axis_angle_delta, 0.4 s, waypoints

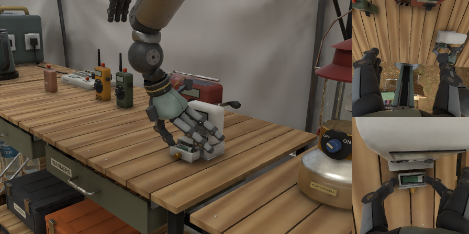R 526 -246 38, 37 -16 -91, 4 -98 19, 59, tips 0 -39 145, 23 102 129, 0 38 146, -23 102 129. L 559 -25 320, 0 0 -100, 0 -100 0, 126, tips 0 76 145, 23 -74 147, 0 -74 147, -23 -74 147. Camera -94 -816 364, 69 66 -30, 70 -71 3

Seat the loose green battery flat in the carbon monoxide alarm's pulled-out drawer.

right position: 0.1 0.2 0.1; rotation: -1.00 -0.07 0.00 2.1; gripper: 5.9; thumb: 0.0 -0.1 0.0; index: 0.0 0.0 0.0; middle: 0.0 -0.1 0.0; ring: 0.0 0.0 0.0
left position: 0.0 0.1 0.0
